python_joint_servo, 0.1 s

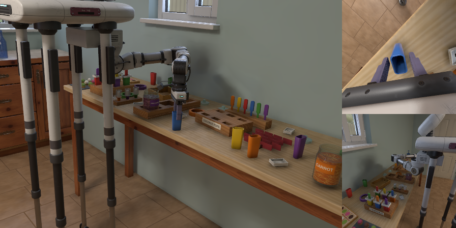R joints 22 96 88 117 83 89 73, 313 -428 933, 0 1 -100, 52 86 1, 47. Torso joints 638. Base. Camera -689 -1454 1407, 65 69 -31, 74 -67 4
arm.servo_j([0.380, 1.680, 1.537, 2.036, 1.453, 1.561, 1.266])
arm.gripper.move(0.047)
torso.move(0.638)
base.move(0.000, 0.000, 0.000)

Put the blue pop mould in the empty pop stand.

arm.servo_j([0.380, 1.680, 1.537, 2.037, 1.453, 1.561, 1.266])
arm.gripper.move(0.023)
